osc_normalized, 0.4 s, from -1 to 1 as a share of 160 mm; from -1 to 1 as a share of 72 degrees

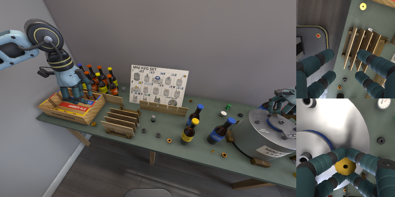R 458 -637 954, 0 1 -100, 99 -13 0, 0, tips 20 -5 129, 19 7 129, -19 6 129, -19 -6 129. L 438 262 1072, 0 0 -100, 100 0 0, 30, tips 18 23 131, 19 -23 131, -19 -23 131, -19 23 131. Base. Head 0 45. Camera 136 -2 1369, 70 0 -71, 0 -100 0

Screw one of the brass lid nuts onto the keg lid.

[-0.001, 0.003, -0.003, -0.004, -0.001, 0.439, 0.33, -0.006, -0.074, 0.007, 0.000, 0.080, 0.007, 0.000, 0.079, 0.006, 0.000, -0.078, 0.006, -0.001, 0.002, 0.000, 0.000, 0.000, 0.000, 0.44, 0.000, 0.000, 0.000, 0.000, 0.000, 0.000, 0.000, 0.000, 0.000, 0.000, 0.000, 0.000, 0.000, 0.000, 0.000, 0.000, 0.000]
